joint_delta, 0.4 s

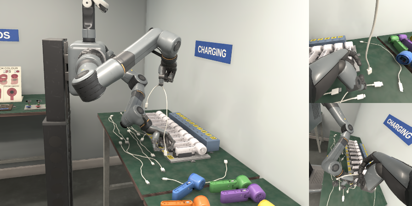R joints -8 80 37 131 124 -89 -18, 370 -284 383, -17 4 -98, 44 90 -4, 0, tips 17 38 108, 24 50 109, 6 45 63, -14 43 56. L joints 61 -1 -101 86 10 -77 152, 403 -269 68, 14 -51 -85, -95 -30 2, 15, tips 17 -24 108, 26 -69 109, 6 -44 75, -13 -41 67. Torso joints 722. Base. Camera 124 -1480 627, 17 95 -25, 98 -17 5

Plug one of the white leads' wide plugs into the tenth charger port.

R501501500500500500500500t503516491i499485488m500500500r500500500 L488423526410539469499493t500495500i500505500m500501500r500500500 B500500500
